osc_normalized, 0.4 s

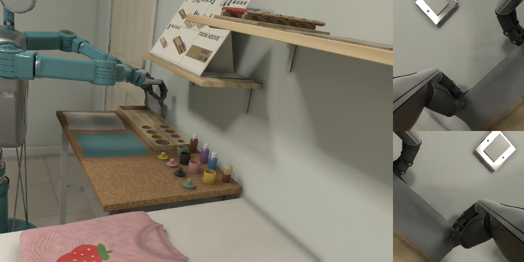R 733 -55 141, 50 0 -87, 87 0 50, 0, tips 15 41 123, 21 54 125, 4 51 124. L 733 129 141, 50 0 -87, -87 0 -50, 1, tips 15 -42 123, 20 -55 126, 4 -60 124. Base. Camera 28 -1587 563, 49 81 -32, 87 -47 15

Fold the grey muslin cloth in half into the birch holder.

[0.006, -0.003, -0.113, 0.012, -0.008, 0.014, 1.00, 0.000, 0.000, 0.000, 0.000, 0.000, 0.000, 0.000, 0.000, 0.000, 0.006, -0.004, -0.110, 0.000, 0.000, 0.000, 0.99, 0.000, 0.000, 0.000, 0.000, 0.000, 0.000, 0.000, 0.000, 0.000, 0.000, 0.000, 0.000]
